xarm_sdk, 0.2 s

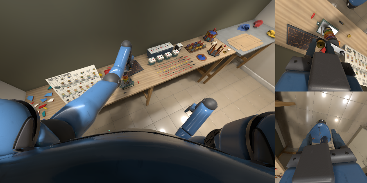R 316 -416 168, 0 0 -100, -65 -76 0, 69. L 707 113 261, 0 0 -100, -74 67 0, 35. Base. Camera 96 3 909, 48 2 -87, 5 -100 0
right.set_servo_cartesian([316.2, -415.9, 168.2, 179.9, 0.1, -40.2])
right.set_gripper_position(621)
left.set_servo_cartesian([707.2, 113.0, 261.2, -179.8, 0.1, -132.1])
left.set_gripper_position(317)
base.move(0.0, 0.0, 0.0)

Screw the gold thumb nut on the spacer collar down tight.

right.set_servo_cartesian([316.2, -415.8, 168.2, 179.9, 0.1, -40.2])
left.set_servo_cartesian([706.9, 112.9, 261.7, -179.8, 0.1, -103.6])
base.move(0.1, 0.0, 0.0)
